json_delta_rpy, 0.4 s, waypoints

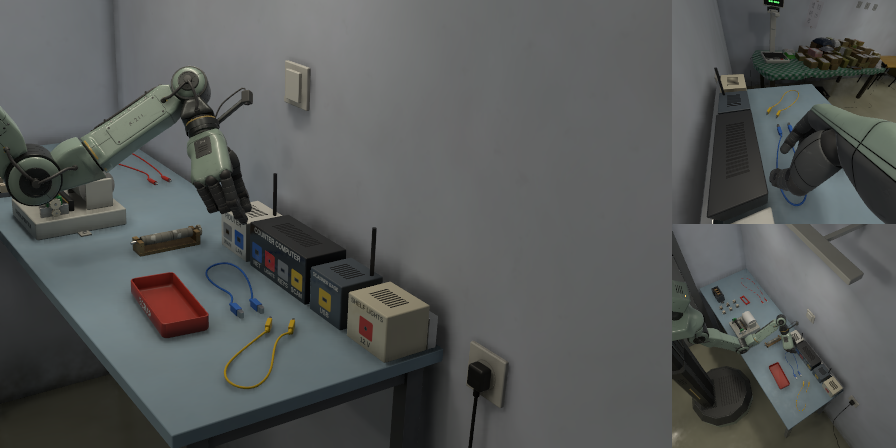R 684 -37 135, 44 -5 -89, -30 -95 -10, 17, tips 20 31 149, 20 81 150, 8 52 89, -13 48 80. Base. Camera 430 -1658 747, 24 90 -36, 97 -25 4

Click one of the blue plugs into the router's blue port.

{"arm": {"position": {"x": -10.5, "y": -73.0, "z": -51.8}, "rotation": {"roll": -0.5, "pitch": -5.0, "yaw": -24.8}, "thumb": {"thumb_x": 0.3, "thumb_y": 0.9, "thumb_z": -0.4}, "index": {"index_x": -0.3, "index_y": 0.4, "index_z": 0.0}, "middle": {"middle_x": -0.1, "middle_y": -0.1, "middle_z": 0.0}, "ring": {"ring_x": 0.0, "ring_y": 0.0, "ring_z": 0.1}}}
